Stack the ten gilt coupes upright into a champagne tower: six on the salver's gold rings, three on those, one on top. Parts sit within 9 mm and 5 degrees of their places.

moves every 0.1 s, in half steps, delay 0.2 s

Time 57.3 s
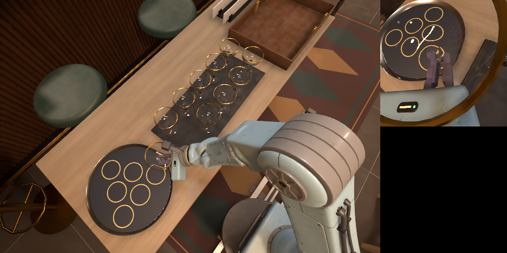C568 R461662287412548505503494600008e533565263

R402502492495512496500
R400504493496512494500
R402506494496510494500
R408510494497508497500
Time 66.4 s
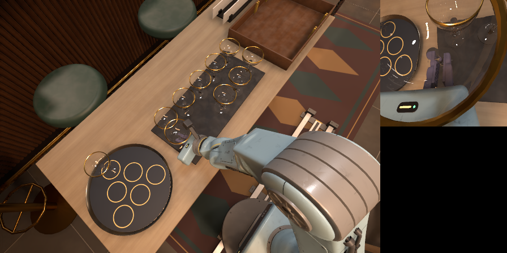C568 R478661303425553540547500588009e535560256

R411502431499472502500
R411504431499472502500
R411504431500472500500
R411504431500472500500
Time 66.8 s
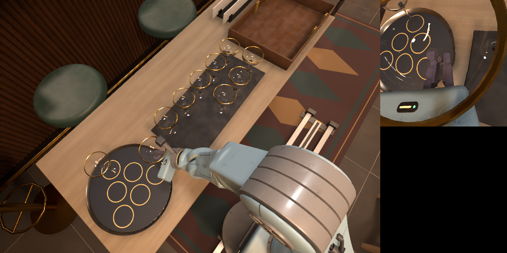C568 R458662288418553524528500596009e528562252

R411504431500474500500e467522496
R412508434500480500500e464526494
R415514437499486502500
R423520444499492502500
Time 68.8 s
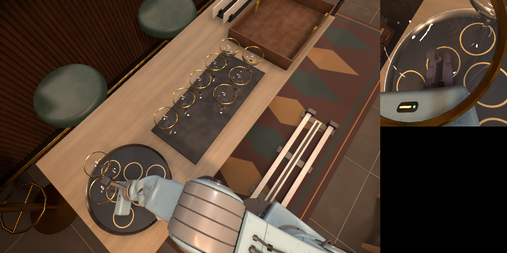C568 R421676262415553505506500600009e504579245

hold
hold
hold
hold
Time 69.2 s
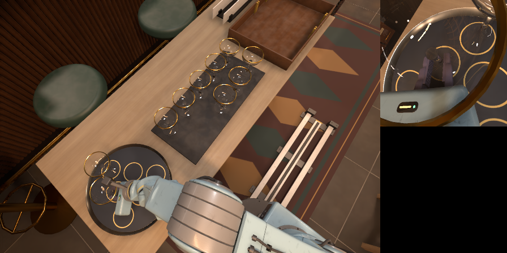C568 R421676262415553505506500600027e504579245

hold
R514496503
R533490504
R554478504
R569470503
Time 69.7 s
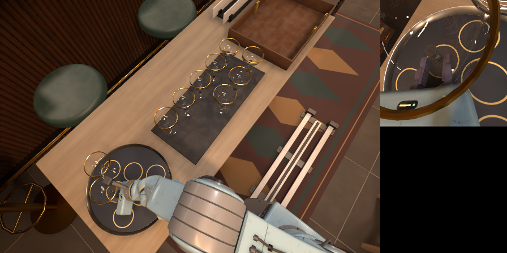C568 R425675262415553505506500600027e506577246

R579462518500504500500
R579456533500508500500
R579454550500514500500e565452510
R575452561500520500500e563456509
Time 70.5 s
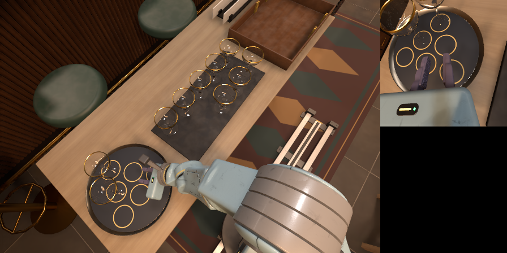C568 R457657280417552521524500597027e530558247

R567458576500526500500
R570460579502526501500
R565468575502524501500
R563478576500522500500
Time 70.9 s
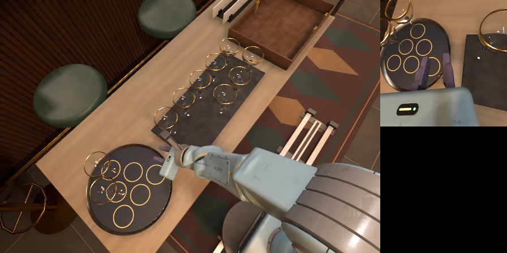C568 R472647296423552537543500590027e541552246

R553496568500516500500
R540514552500508500500
R521516530500504500500
hold
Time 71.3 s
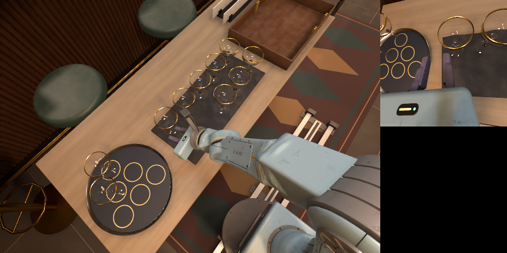C568 R484646311428552546553500585027e545552249

R500500500
hold
R501504503
R502528507
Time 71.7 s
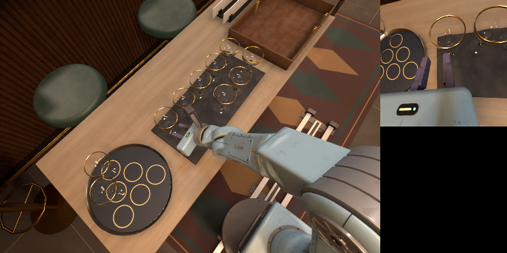C568 R485647312428552546554500584027e545552250

R502556516e474532544
R499576523e464548559
R495584528e458558565
R484576530
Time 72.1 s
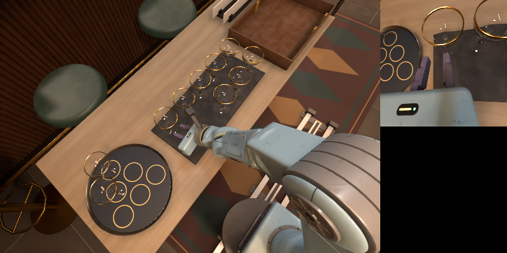C568 R485658315428552546554500584027e540559258

R473562530
R462544530
R458530526
R460520521
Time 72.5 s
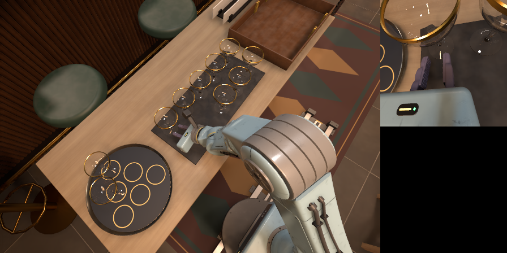C568 R480671322428552546554500584027e531570268

R466512515
R475506510
R481504505
R490502503
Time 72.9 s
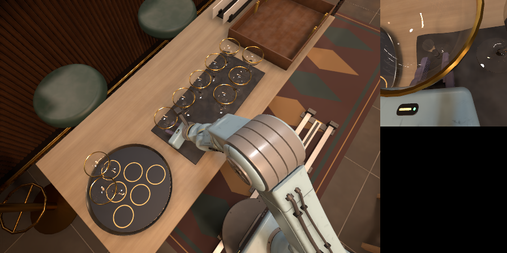C568 R472675326428552546554500584027e526575270

hold
hold
R500500500500500500473
hold
hold
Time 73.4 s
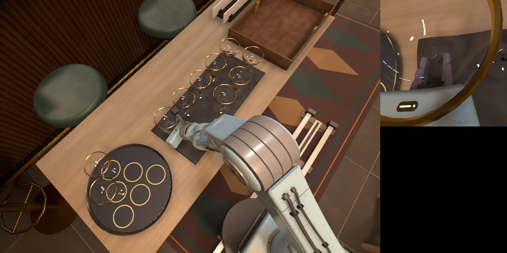C568 R471675326428552546554500584027e526576270

hold
hold
hold
hold
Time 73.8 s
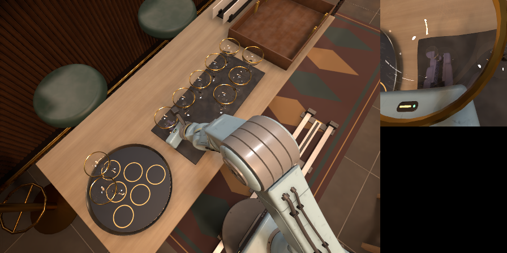C568 R471675326428552546554500584009e526576270

hold
R500476500
R499454497
R493446484
R487454467500498500500
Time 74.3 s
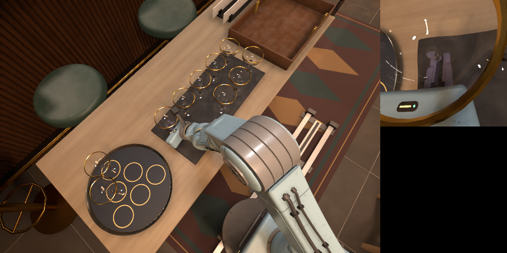C568 R471672326428552546554500584009e528572268

R477466444500492500500
R470476422500486500500
R464490411500480500500
R462494404500476500500e497488475
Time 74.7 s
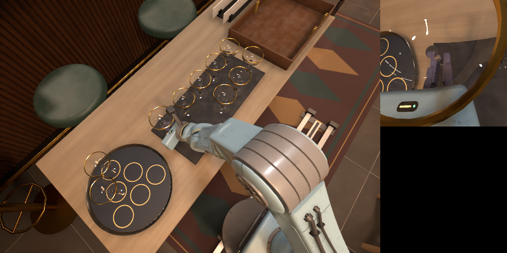C568 R468663319427552544552500586009e529567262

R461498401500474500500
R461498401500474500500
R461500401499474502500
R464498400499474502500
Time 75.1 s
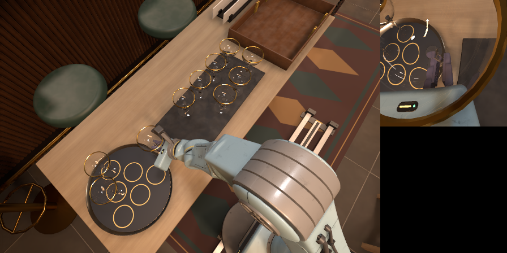C568 R459662296420552530535500594009e527563253

R463498402500474500500
R463498402500474500500
R463500402500474500500
R463500402500474500500
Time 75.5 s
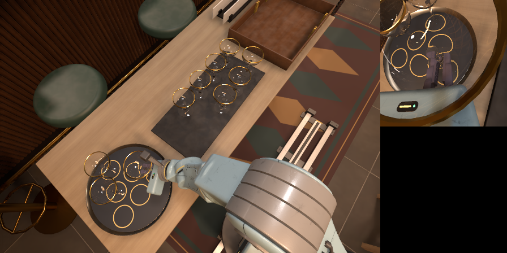C568 R450662274415552514516500599009e524562247

R460502405500478500500e481504478
R456508410500482500500e475510477
R453518422500488500500
R451528438
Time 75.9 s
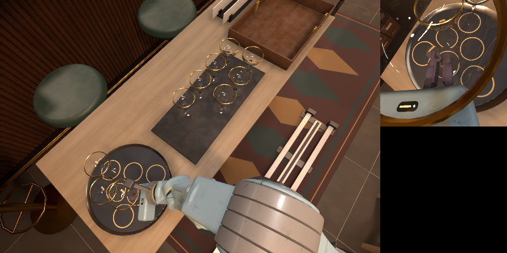C568 R442662253414552499498500600009e519563242

R458530460
R468526472
R482516485
hold
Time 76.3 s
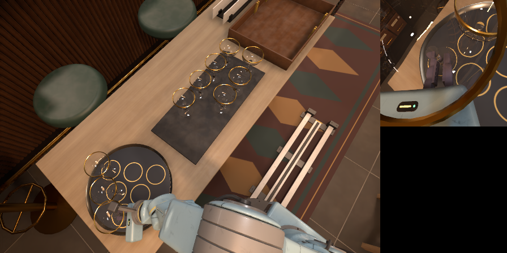C568 R432668241415552495494500600009e510569236

hold
hold
R500510500
R500520500
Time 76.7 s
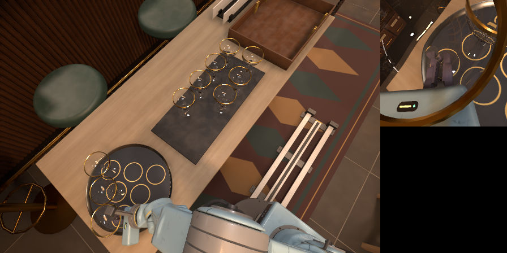C568 R430669240414552495494499600009e509570236

R500524500
R500518500
R500516500
R500514500
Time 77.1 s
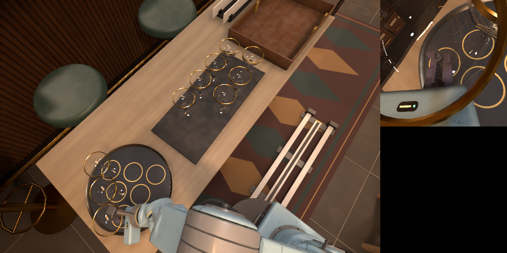C568 R430673240414552495494500600009e506573236

R500510500
R500506500
hold
R500500500498500499518
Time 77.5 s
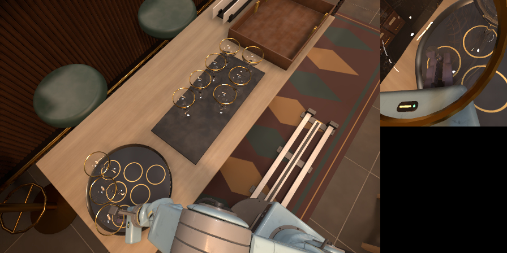C568 R430676240414552495494499600009e505574237

hold
hold
hold
hold
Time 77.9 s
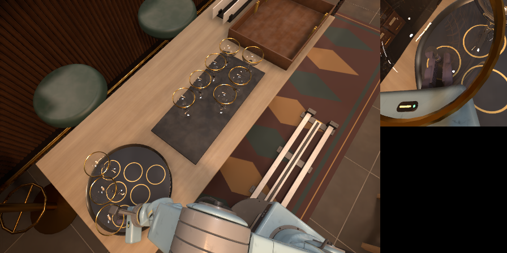C568 R430676240415552495494500600022e505574237

hold
R517496505
R537490510
R560478512
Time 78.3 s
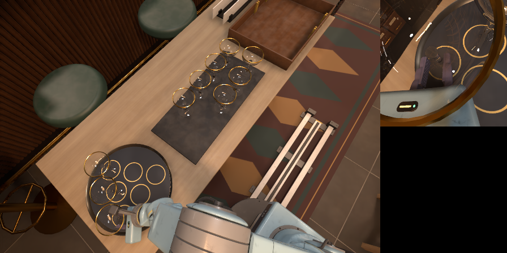C568 R432676240415552495494500600027e505574237

R574468514
R581464529
R581464546500504500500
R579466563500510500500e564462529
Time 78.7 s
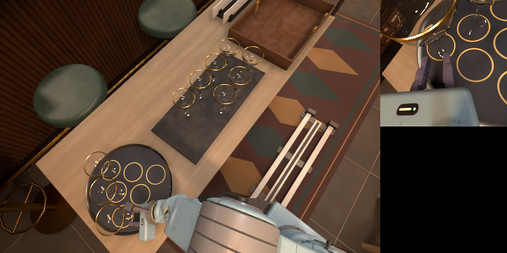C568 R447670244415552495494500600027e515566240

R575468572500516500500
R573470582500522500500
R571472581500526500500
R569472581500530500500
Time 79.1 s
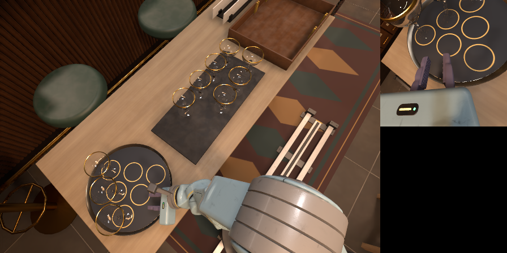C568 R464662260415552505506500600027e528558245

R571472583500532500500
R572472586500532500500
R574472587501532498500
R572472584501532498500
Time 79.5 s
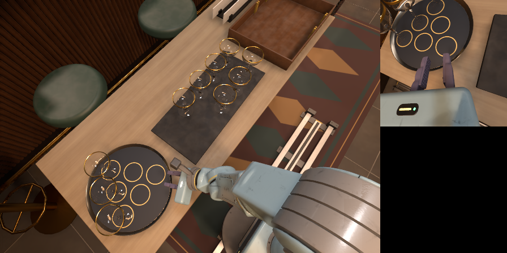C568 R480656278418552524529501596027e539553245

R573472582500534500500
R576474579500534500500
R582474577500534500500
R582476575500532500500
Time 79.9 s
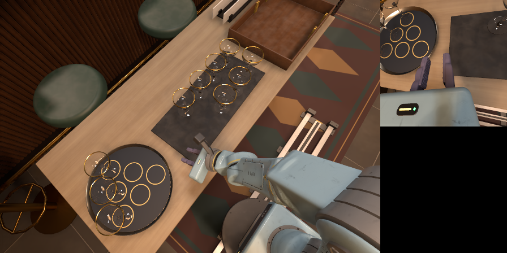C568 R496650296427552544551500586027e548549244

R582478575500532500500
R584480576501534498500
R584480576503532499500e530494505
R583486573500528500500
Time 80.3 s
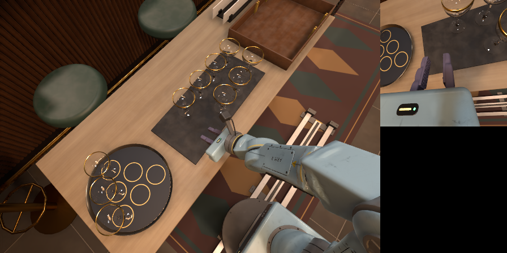C568 R515645312440552560571500570027e555547244

R583494573500524500500
R569510561500514500500
R552520548500508500500
R528516528
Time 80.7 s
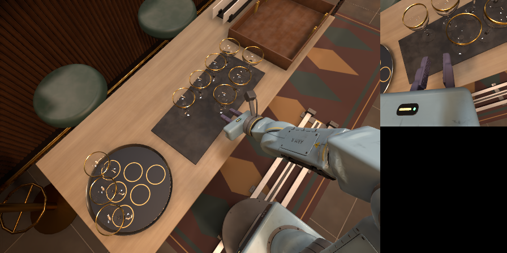C568 R532644327451552570582500558027e560548249

R507506509
hold
R500500500
R500504500
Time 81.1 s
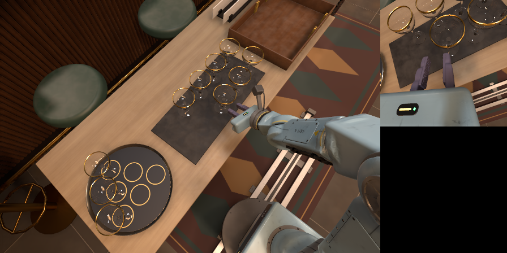C568 R536646331452552570583500556027e560550253

R503528508
R507556516
R507578526
R505586530
R496578537
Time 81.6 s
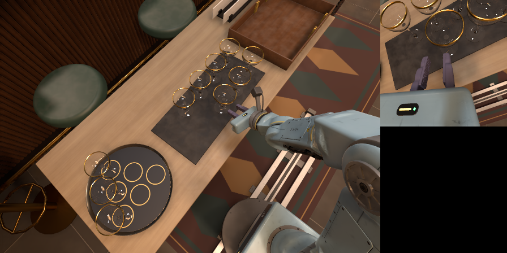C568 R537655333452552570583500556027e556556264

R486564542
R477544543
R471532542e484534530
R471520536
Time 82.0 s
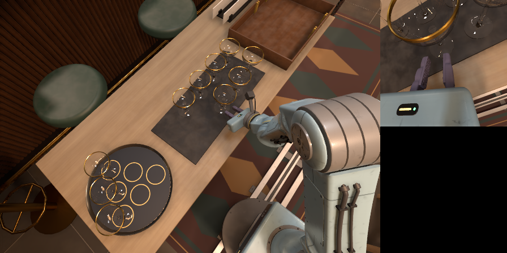C568 R536669340452552571583500556027e551567276

R476512527
R480506518
R484504513
hold
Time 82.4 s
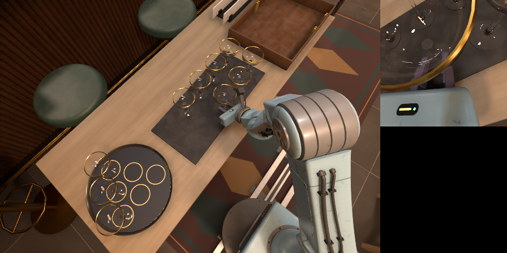C568 R529674349452552570583500556027e547573281

hold
hold
R500500500500500500473
hold
